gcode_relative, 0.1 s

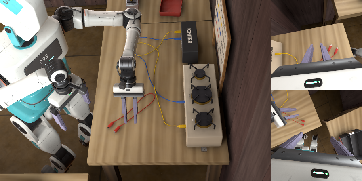R 422 -126 317, 0 0 -100, 0 -100 0, 128. L 520 58 94, 28 -46 -84, -86 -51 -1, 32. Base. Camera 1108 -529 1430, -40 44 -80, 82 56 -10

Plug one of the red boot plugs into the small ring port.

T2 G91 G1 X-16.0 Y-7.3 Z-6.8 A0.7 B0.2 C-8.5 S31.6
